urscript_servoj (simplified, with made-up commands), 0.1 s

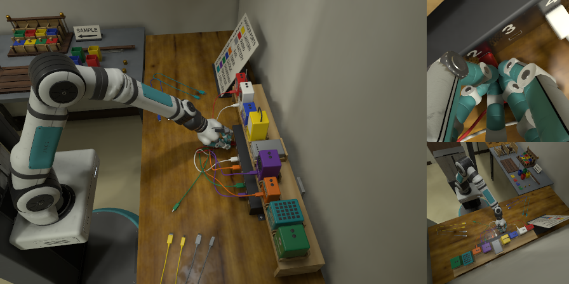R joints -27 25 112 113 -17 87, 653 224 23, 63 1 -78, -78 -1 -63, 2, tips 0 -13 142, 13 -4 150, 6 3 150, -7 3 150, -13 -4 149. Torso joints 470. Base. Camera 509 -465 906, 8 62 -78, 99 -12 1
servoj([-0.4682, 0.4422, 1.9527, 1.9780, -0.3053, 1.5119])
rq_move(252)
set_thumb([0.000, -0.013, 0.142])
set_index([0.013, -0.004, 0.150])
set_middle([0.006, 0.003, 0.150])
set_ring([-0.007, 0.003, 0.150])
set_little([-0.013, -0.004, 0.149])
set_torso([0.470])
set_base([0.000, 0.000, 0.0000])

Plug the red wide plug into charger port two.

servoj([-0.4631, 0.4523, 1.9370, 1.9753, -0.3028, 1.5094])
rq_move(231)
set_thumb([0.000, -0.011, 0.141])
set_index([-0.011, 0.004, 0.134])
set_middle([-0.010, -0.015, 0.136])
set_ring([0.011, -0.014, 0.136])
set_little([0.009, 0.003, 0.135])
set_base([0.000, 0.000, -0.0003])
